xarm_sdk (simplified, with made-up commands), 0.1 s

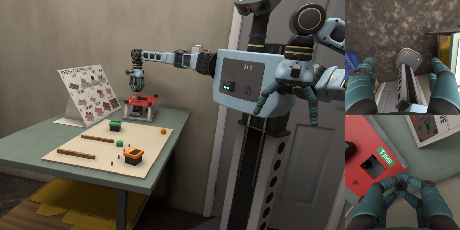R 134 -775 926, -1 1 -100, 23 -97 -1, 0, tips 19 -3 130, 19 4 130, -19 -2 128, -19 -8 132. L 301 299 1092, 0 0 -100, 48 -88 0, 112, tips 19 66 131, 19 -66 131, -19 -66 131, -19 66 131. Base. Camera 894 606 1237, -59 -76 -28, -80 59 9
right.set_servo_cartesian([134.2, -775.2, 926.4, -179.3, 0.2, 13.5])
right.set_gripper_position(0)
right.move_thumb(18.9, -3.1, 129.8)
right.move_index(18.6, 3.7, 130.2)
right.move_middle(-18.6, -1.7, 128.3)
right.move_ring(-18.6, -8.4, 132.4)
left.set_servo_cartesian([300.7, 299.3, 1091.8, 179.9, 0.1, 28.4])
left.set_gripper_position(850)
left.move_thumb(18.6, 66.1, 131.1)
left.move_index(18.6, -66.1, 131.0)
left.move_middle(-18.6, -66.1, 131.0)
left.move_ring(-18.6, 66.1, 131.0)
base.move(0.0, 0.0, 0.0)

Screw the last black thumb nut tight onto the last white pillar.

right.set_servo_cartesian([145.2, -772.2, 921.9, -179.3, 0.2, 13.6])
right.move_thumb(18.1, 6.2, 125.2)
right.move_index(18.6, -12.8, 120.7)
right.move_middle(-18.6, -15.6, 120.5)
right.move_ring(-18.6, 14.1, 120.0)
left.set_servo_cartesian([301.2, 299.2, 1091.7, 179.9, 0.1, 28.4])
